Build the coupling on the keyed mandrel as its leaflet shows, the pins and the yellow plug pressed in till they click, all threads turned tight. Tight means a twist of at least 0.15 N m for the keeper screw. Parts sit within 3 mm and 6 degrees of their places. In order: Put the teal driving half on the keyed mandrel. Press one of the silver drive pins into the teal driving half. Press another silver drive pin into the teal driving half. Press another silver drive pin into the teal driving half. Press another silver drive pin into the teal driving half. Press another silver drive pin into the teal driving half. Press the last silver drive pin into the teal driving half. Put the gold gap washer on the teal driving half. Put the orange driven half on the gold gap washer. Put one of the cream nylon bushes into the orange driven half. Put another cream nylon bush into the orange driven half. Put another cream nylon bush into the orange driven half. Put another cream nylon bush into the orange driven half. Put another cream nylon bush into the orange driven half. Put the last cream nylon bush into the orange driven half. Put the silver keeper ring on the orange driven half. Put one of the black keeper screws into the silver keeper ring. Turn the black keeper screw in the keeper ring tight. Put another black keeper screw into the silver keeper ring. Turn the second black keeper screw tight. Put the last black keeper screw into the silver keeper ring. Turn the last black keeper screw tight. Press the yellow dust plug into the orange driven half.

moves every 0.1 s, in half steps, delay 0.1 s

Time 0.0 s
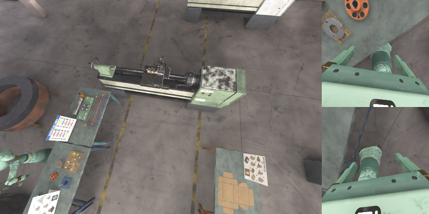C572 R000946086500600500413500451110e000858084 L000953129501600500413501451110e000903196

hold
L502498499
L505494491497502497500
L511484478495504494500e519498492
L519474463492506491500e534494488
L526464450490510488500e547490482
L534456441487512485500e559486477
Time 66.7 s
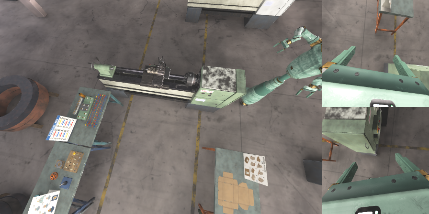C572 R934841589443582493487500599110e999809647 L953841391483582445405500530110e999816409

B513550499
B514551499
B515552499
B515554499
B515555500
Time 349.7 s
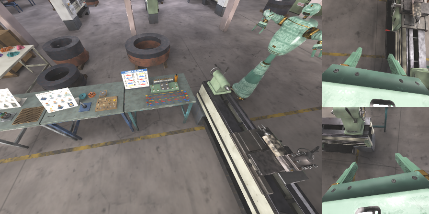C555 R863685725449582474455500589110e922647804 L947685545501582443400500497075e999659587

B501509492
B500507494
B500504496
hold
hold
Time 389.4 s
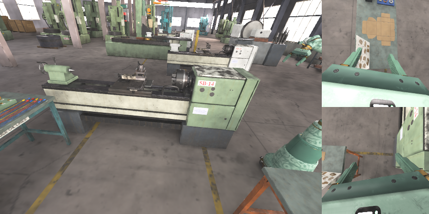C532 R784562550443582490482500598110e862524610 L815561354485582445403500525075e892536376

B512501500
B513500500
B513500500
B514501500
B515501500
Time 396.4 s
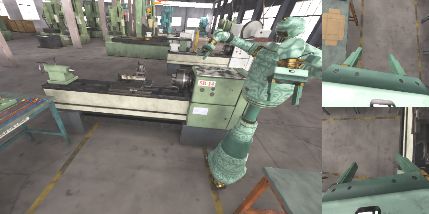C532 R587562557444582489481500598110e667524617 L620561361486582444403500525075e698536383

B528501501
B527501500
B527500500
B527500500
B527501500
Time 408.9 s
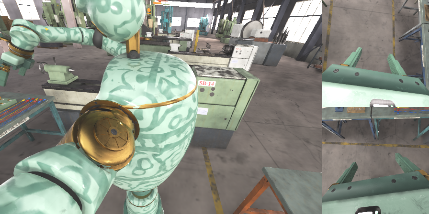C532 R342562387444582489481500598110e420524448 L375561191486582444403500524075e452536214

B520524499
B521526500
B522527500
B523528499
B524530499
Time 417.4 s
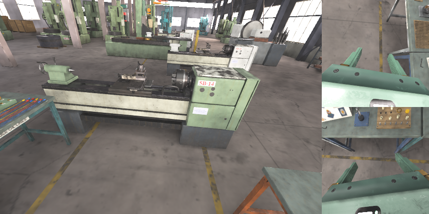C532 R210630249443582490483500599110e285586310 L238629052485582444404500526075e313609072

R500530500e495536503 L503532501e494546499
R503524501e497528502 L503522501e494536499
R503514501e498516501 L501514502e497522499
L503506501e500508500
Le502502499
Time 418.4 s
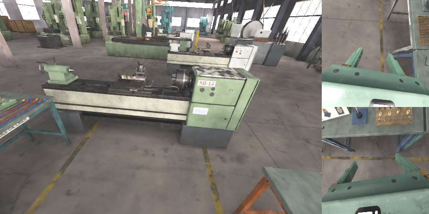C532 R211637249444583491489504599110e285594312 L238637055485583446405502530058e312619072

R530512516467554483500 L503508594509534474500
R533514517465562480500 L502510604511540473500
R531512518465566480500 L503510609511542473500
R533510517468566481500e503508508 L506510609512542475500e470476513
R533512517468568481500 L506510609512542475500e471468517
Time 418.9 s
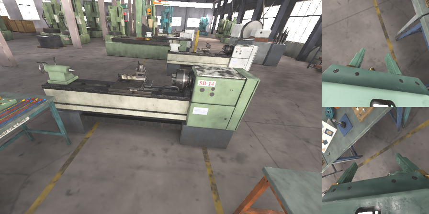C532 R218639253454588492544530584110e286597315 L239639081488590458423518561058e306618074

R534512518471568481500 L506510609513544477500e469466518
R534512518472570480500 L506510609516546477500e468464521
R533512517473570482500 L506510609516546480500e468466521
R533512517476570482500 L506508609515544483500e465464526
R533510517479572483500 L505508612515546483500e460470529
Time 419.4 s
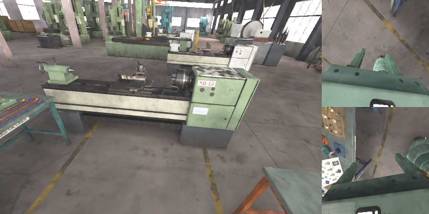C532 R227643258466594494589535530110e288600319 L240642110493596474458521588058e297609079

R534512518479572483500 L505510612516548484500
R533512517482572483500 L504510610517548486500
R533512517483574482500 L504510610518546488500
R533510517484574484500 L506510609519546489500
R533510517487574484500 L505508605519544492500
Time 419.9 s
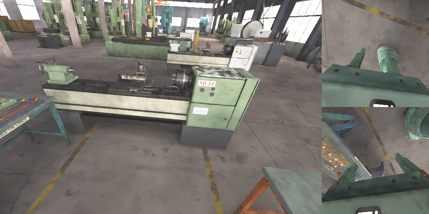C532 R236646263478597496590519460110e290603322 L241645140498599490501510599058e285604087

R534512518490574485500 L503506584516536494500
R534512518490576485500 L502504561512526497500
R534510515493576486500 L502502532506514498500
R534510515494574484500
R533510517497574485500
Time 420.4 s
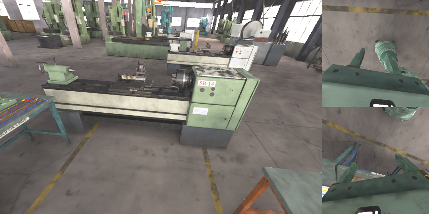C532 R245649267490599499543503410110e292607325 L241646156500600499526500597058e276606095

R532508515498570487500
R525508512499556488500
R518506509500542493500
R511502505501522494500
R504500502501506497500
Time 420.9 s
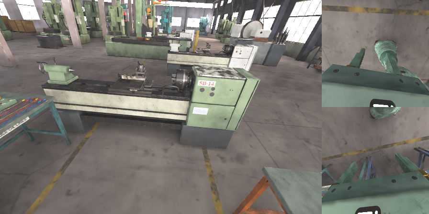C532 R251651271500600500491500400110e294609327 L241646156500600500526500597058e276606095

hold
hold
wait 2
B502500500
B503500500
B504500500
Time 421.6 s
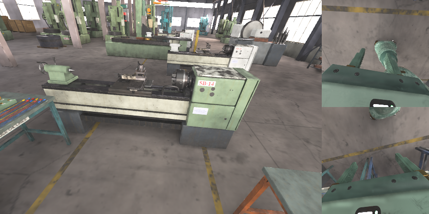C532 R251651271500600500491500400110e294609327 L241646156500600500526500597058e276606095

B505500500
R502498499 B506500500
B507500500
B508499500
B509499500
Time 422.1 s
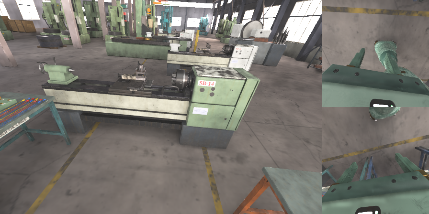C532 R248651271500600500491500400110e291609328 L238646157500600500526500597058e273606095

B510500500
B511500500
B512499500
B514499499
B515499499
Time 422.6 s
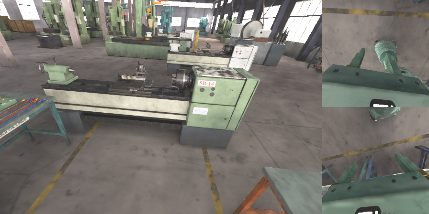C532 R242651272500600500491500400110e285609328 L232646157500600500526500597058e268606096

B515499500
B516499500
B517500500
B518500500
B519499500
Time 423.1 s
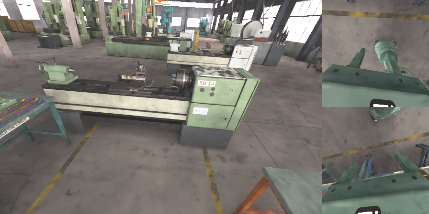C532 R233651273500600500491500400110e277609330 L223646159500600500526500597058e259606098

B520499500
B521499499
B521499499
B522499500
B523499500
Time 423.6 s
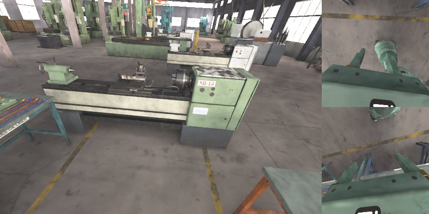C532 R221651275500600500491500400110e264609332 L211646161500600500526500597058e246606099

B524499500
B524499500
B525498500
B526498499
B526499499
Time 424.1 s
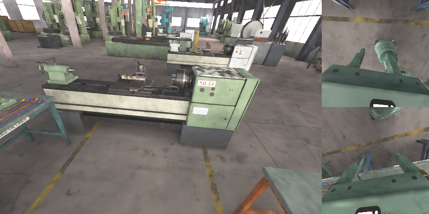C532 R208651277500600500491500400110e251609334 L198646163500600500526500597058e232606102

B526499500
B527499500
B528499500
B529499499
B529498499
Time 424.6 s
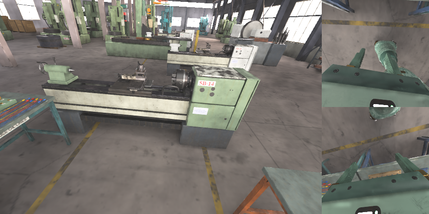C532 R195651279500600500491500400110e239609335 L184646164500600500526500597058e221606103

B529498500
B529499500
B529499499
B530499499
B530499500
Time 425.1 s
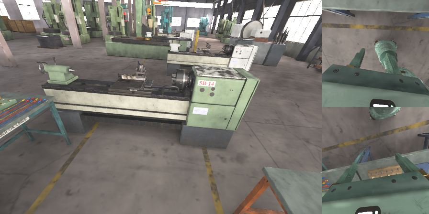C532 R180651281500600500491500400110e224609337 L169646167500600500526500596058e205606106

B530498500
B530498500
B530499500
B530499499
B531498499
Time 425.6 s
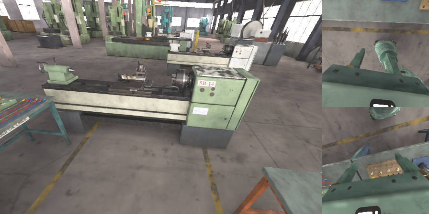C532 R163651284500600500491500400110e208609340 L152646169500600500527500596058e189606108

B531498500
B530499500
B530499499
B530499499
B530498500
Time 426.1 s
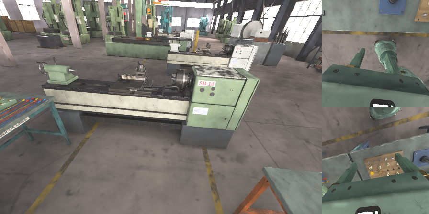C532 R147651286500600500490500400110e192609342 L136646172500600500527500596058e172606110

B529498500
B529499500
B529499500
B529499499
B528499499
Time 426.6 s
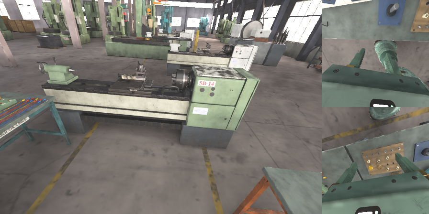C532 R132651289500600500490500400110e176609345 L120646174500600500527500596058e156606113

B528498500
B527498500
B526499500
B526499499
B526499499
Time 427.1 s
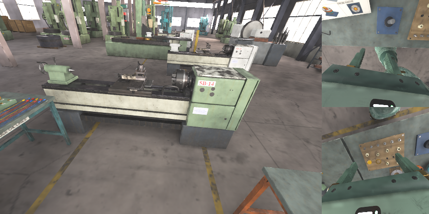C532 R117651291500600500490500400110e162609347 L106646177500600500527500596058e141606115

B525499500
B524499500
B524499500
B523499500
B522499500
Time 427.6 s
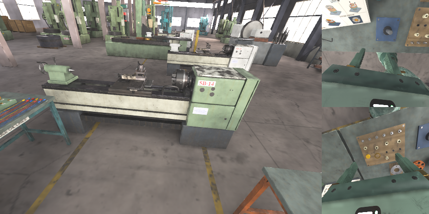C532 R103651293500600500490500401110e146609349 L091646179500600500527500596058e125606118

B521499499
B521499499
B520499500
B519499500
B518499500
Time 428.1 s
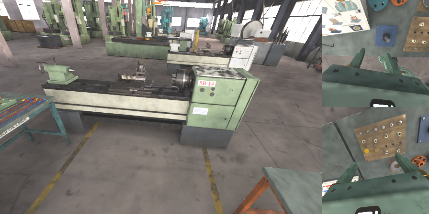C532 R093651295500600500490500401110e137609351 L081646181500600500527500596058e116606119

B517499500
B516499500
B515499500
B514499499
B513500499
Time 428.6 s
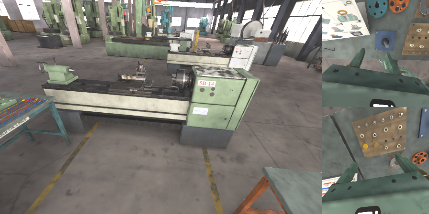C532 R084651297500600500490500401110e127609353 L072646182500600500527500596058e106606121

B513500500
B512499500
B510499500
B509500500
B508500500
